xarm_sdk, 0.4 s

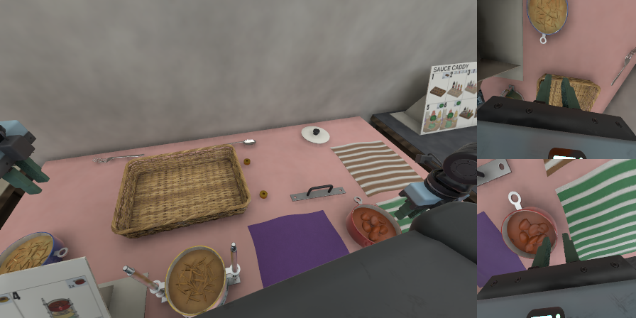R 259 -542 891, 1 0 -100, -21 -98 0, 24. L 526 309 1046, -1 1 -100, 99 -13 -1, 21. Base. Head -18 46. Camera 163 -25 1368, 66 -22 -72, -31 -95 0
right.set_servo_cartesian([258.7, -542.3, 891.3, -180.0, -0.4, -12.0])
right.set_gripper_position(188)
left.set_servo_cartesian([525.7, 308.7, 1046.3, -179.6, -0.4, 82.4])
left.set_gripper_position(159)
base.move(0.0, 0.0, 0.0)
head.move(-18.1, 45.9)

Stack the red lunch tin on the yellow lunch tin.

right.set_servo_cartesian([258.7, -542.3, 883.9, -180.0, -0.4, -12.0])
left.set_servo_cartesian([534.7, 382.5, 1021.0, -180.0, -0.2, 81.7])
left.set_gripper_position(165)
base.move(0.1, 0.0, 0.0)
